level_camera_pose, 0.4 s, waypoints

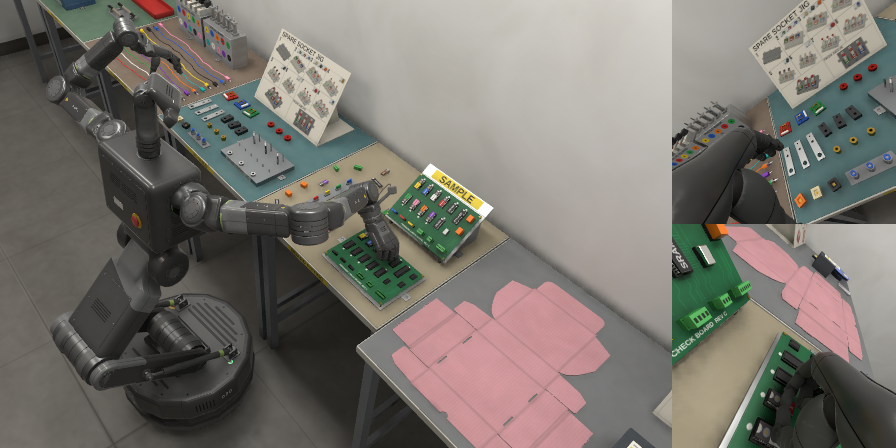R 219 1327 1201, 3 100 0, 62 -1 -79, 0, tips 18 37 105, 20 50 103, 6 44 72, -10 40 64, -21 39 58. L -554 1109 1836, 0 100 0, -70 0 -71, 96, tips 15 12 123, 21 -106 124, 4 -106 125, -13 -107 122, -28 -104 102. Base. Camera 1346, 3 70 71, 100 -5 0
R555832550503600500562499421000t500500500i500500500m500500500r500500500l500500500 L362777709500600500430500429096t500500500i500500500m500500500r500500500l500500500 B500500500

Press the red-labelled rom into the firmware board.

R554835550500600500562500422000t501508497i501495500m500500496r500500496l501500496
